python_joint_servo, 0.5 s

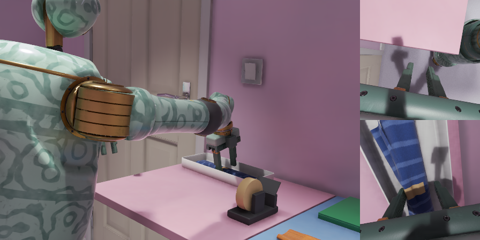R joints 95 -2 -80 39 97 -96 -18, 697 -39 34, 21 -1 -98, 98 -4 21, 58. L joints 76 65 -62 133 123 -99 2, 395 201 80, -2 -34 -94, -100 4 0, 28. Torso joints 215. Base. Camera -295 -891 414, 66 73 -18, 74 -67 3
right.servo_j([1.656, -0.036, -1.402, 0.675, 1.699, -1.675, -0.310])
right.gripper.move(0.058)
left.servo_j([1.323, 1.140, -1.077, 2.320, 2.144, -1.721, 0.035])
left.gripper.move(0.028)
torso.move(0.215)
base.move(0.000, 0.000, 0.000)

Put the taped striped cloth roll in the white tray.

right.servo_j([1.751, 0.092, -1.416, 0.996, 1.856, -1.856, -0.054])
left.servo_j([1.324, 1.140, -1.077, 2.321, 2.144, -1.721, 0.035])
